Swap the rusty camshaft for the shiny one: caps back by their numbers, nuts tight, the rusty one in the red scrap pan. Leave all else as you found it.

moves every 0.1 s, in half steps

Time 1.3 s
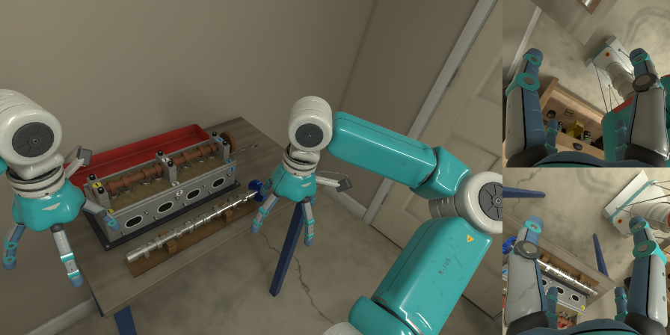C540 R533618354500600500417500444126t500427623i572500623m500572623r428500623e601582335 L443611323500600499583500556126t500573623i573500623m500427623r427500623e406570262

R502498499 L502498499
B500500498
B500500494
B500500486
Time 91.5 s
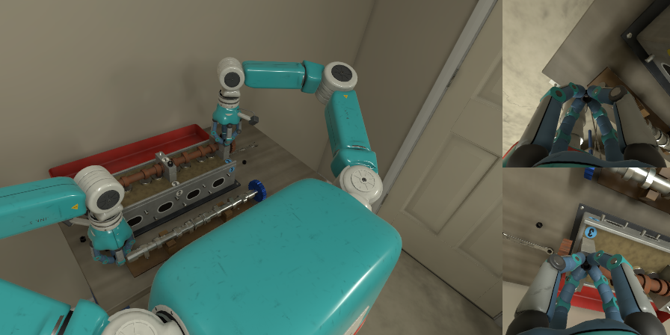C540 R499643446500600499406500465010t500489624i511500623m500512623r489500622e571589452 L445664350500600500442500581009t500511623i511500623m500489623r489500623e402591296

R502496499500388500500e501512504 L493558440498540501500
R502496499500388500500 L495566454500532500500
R502496499500388500500 L496560471500520500500
R502496499500390500500e498510504 L498548486
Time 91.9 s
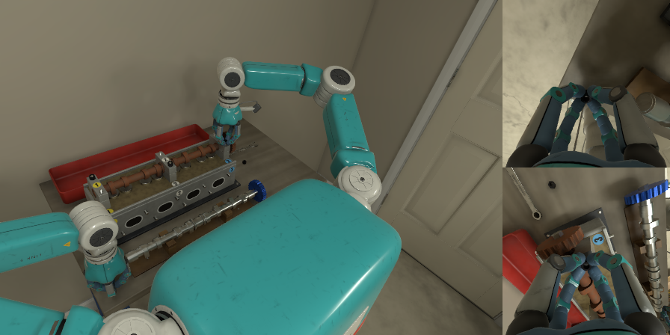C540 R499643447501600500462500407010t500489624i510500623m500512623r489500622e571593453 L444677342500600500460500591009t500511623i511500623m500489623r489500623e399599289

R502496499500390500500 L500532494500502500500
R502496499500388500500 L500520497500502500500m501514493
R502496499500388500500e498512504 L502510499m501514493
R502496499500388500500 Lm501513493
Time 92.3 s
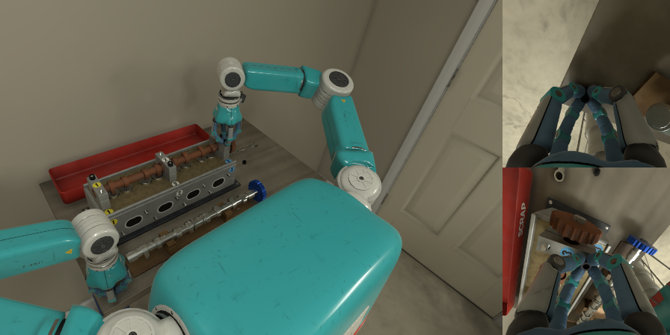C540 R498643447500600500542500409010t500489624i510500623m500512623r489500623e570595454 L444681341500600500461500592009t500511623i511500623m500489623r489500623e399602290

R502496499500388500500i487500492m500485491 Lm501513493
R502496499500394500500e500510503 Lm501513493
R502494499500420500500 Lm501513493
R502492499500450500500 Lm501513493
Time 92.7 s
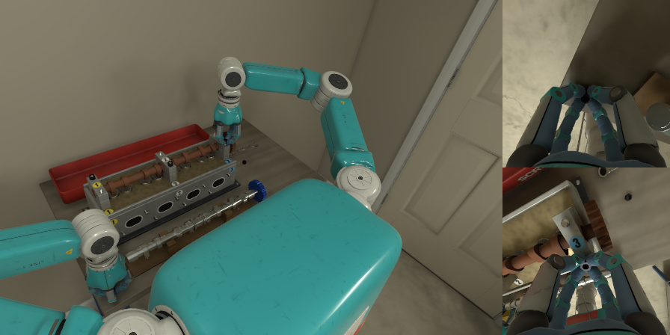C540 R499642447500600500589500455009t500489624i510500622m500512622r488500623e570597454 L444681341500600500461500592009t500511623i511500623m500489623r489500623e399602290

R502494499500476500500 Lm501513493
Ri488500494m500486492r514500492 Lm501513493
Lm501513493
Lm501513493
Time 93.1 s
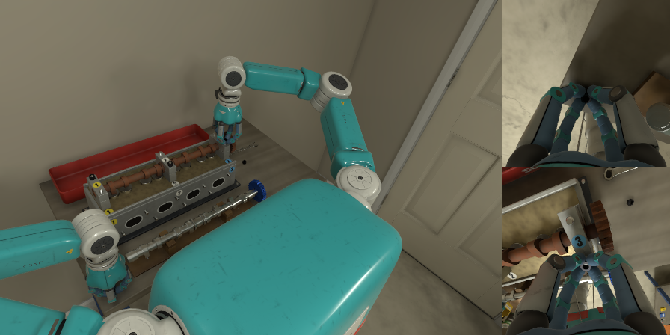C540 R499642446500600500592500461010t500489624i510500623m500512622r488500623e570598454 L444681341500600500461500592009t500511623i511500623m500489623r489500623e399602290

R502494499t500512494i489500494m500487493r513500493 Lt500493497i487500493m501510495r512500494
R503474500t500510494i491500495m500489494r511500494 Lt500498499i496500498m500504498r504500498
R505456503500504500500t500509495i492500496m500491495r510500495 L502500499t500501500i501500500m500499500r499500500
R511462509500526500500i493500497m500491496r509500496 L502498499t500502500i502500500m500498500r498500500
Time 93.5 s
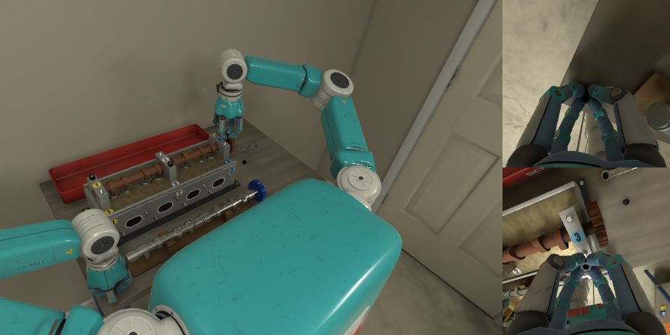C540 R499636447500600500591500458010t500489624i510500623m500512622r488500623e570596454 L444681341500600500461500592011t500513623i512500623m500488623r488500623e399602290

R517480514500550500500t500508496i494500497m500492496r508500496 L500494500t500503500i503500500m500497500r497500500
R525494520500566500500e527488498 L498468504500502500500t500504500i504500500m500496500r496500500
R530502522500574500500e530490498 L496438511500512500500t500505500i505500500m500495500r495500500
R531504524500578500500t500507496i494500497m499493496r507500496e533494498 L489426528500544500500t500503500
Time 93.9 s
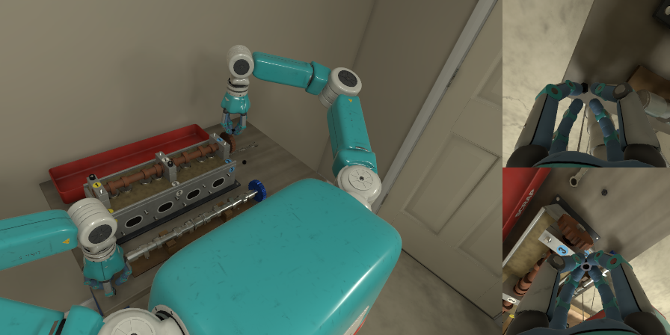C540 R505636452500600500559500420010t500489624i511500623m500512623r488500623e575593453 L443673343500600500468500595020t500517623i516500623m500484623r484500623e400599289

R531506526500578500500t500507497 L481428545500578500500
R529512528500578500500m499493497 L476428555500596500500i501500500
R531518526500578500500 L475428556498600501500e508478525
R532526525500578500500i495500498m499493497r507500497 L473430558498600501500e509478529
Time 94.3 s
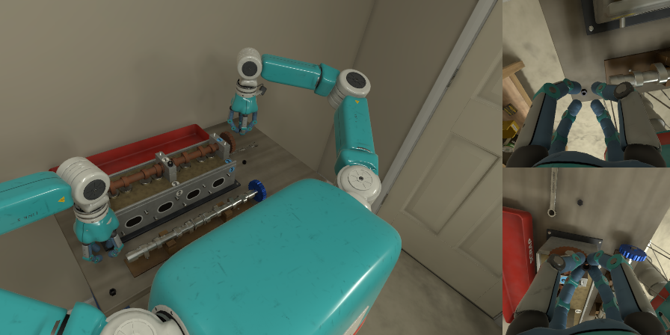C540 R511639458500600500505500400011t500489624i511500623m500513623r488500623e582594453 L438658355500600500536500593023t500518623i518500623m500482623r482500623e401593292

R532536525500578500500m499493497 L474432559500600500500
R531542526500578500500m499493497 L474432559500600500500
R529542525500578500500m499493497 L473432558500600500500
R532542525500578500500e527506498 L475432556500600500500
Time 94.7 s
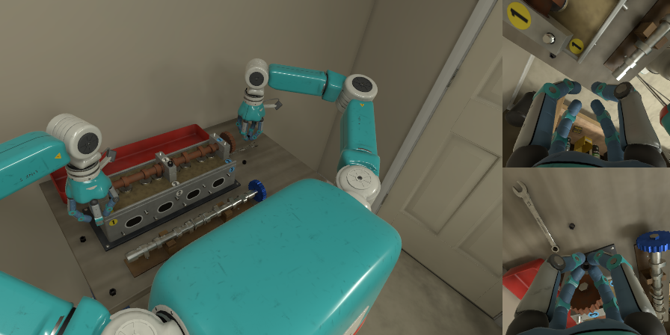C540 R517649463500600499449500414011t500489624i511500623m500513623r488500623e589597454 L432644368500600499589500545023t500518623i518500623m500482623r482500623e403592300

R531542526500578500500 L475438556500600500500
R531540526501578502500 L473454558501600502500
R531542526500580500500 L473474558501600502500e511508546
R529542525500580500500 L475484556500600500500e513508549
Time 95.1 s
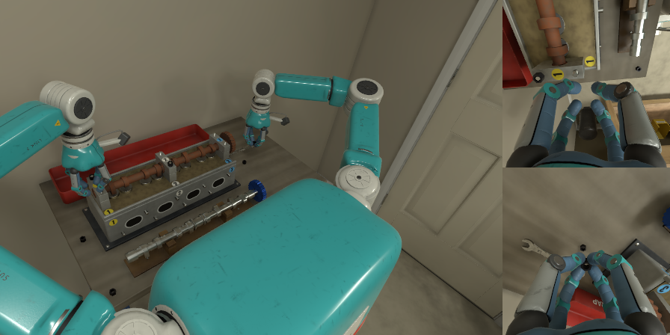C540 R524659469500600499410500457011t500489624i511500623m500513623r488500623e594599453 L426635381500600500596500473023t500518623i518500623m500482623r482500623e405592310

R531542524500578500500 L475484556501600502500
R532540525502578499500 L475486556501600502500
R531542526500578500500 L476492555500596503500
R529542525500576500500 L481514543498576501500
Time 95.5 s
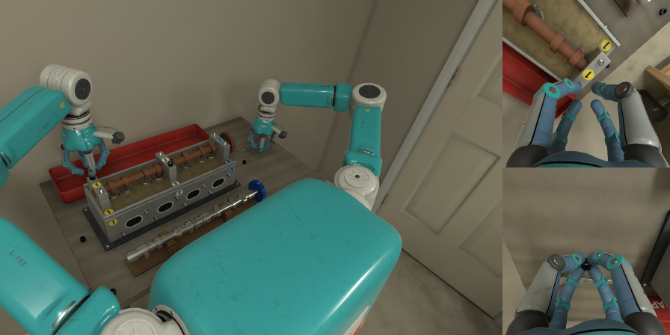C540 R530668475500600499401500513011t500489624i511500623m500513623r488500623e598602453 L421634393500600500556500417023t500518623i518500623m500482623r482500623e409595322

R531540526500576500500e510510499 L486536530500552500500
R527536522501570502500e509504498 L492542515501526502500
R520530517501558502500 L498536504501508502500
R515530511500536500500 L503518497
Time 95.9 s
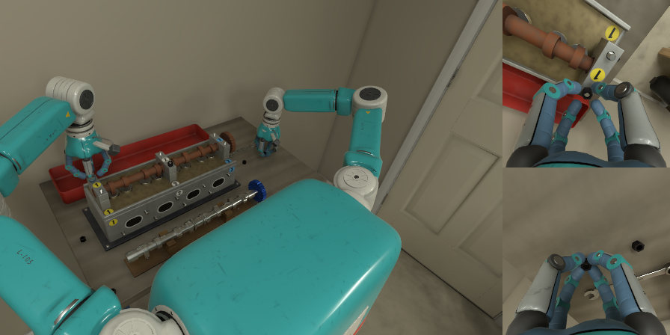C540 R536676480500600500418500557011t500489624i511500623m500513623r488500623e600603452 L419643396500600500541500409023t500518623i518500623m500482623r482500623e409600325

R510530505500518500500 L502504496500500500500
R504526502
R502520499
hold
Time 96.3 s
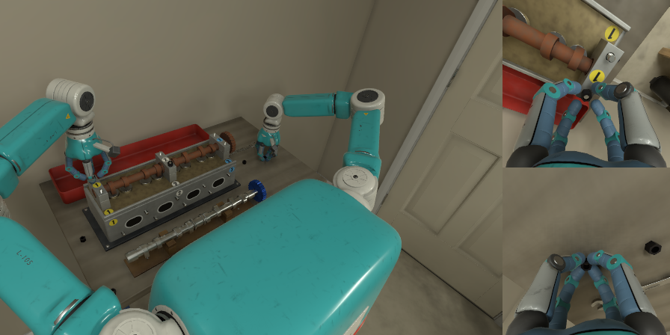C540 R536682480500600500421500561011t500489624i511500623m500513623r488500623e600606453 L419643396500600500541500409023t500518623i518500623m500482623r482500623e409601325

R500502497500500500500
hold
hold
Rt500503499i497500499m500496499r503500499 L500498500500498500500t500495500i495500500m500505500r505500500
R502500499t500499500i499500500m500499500r501500500 L500500500500496500500
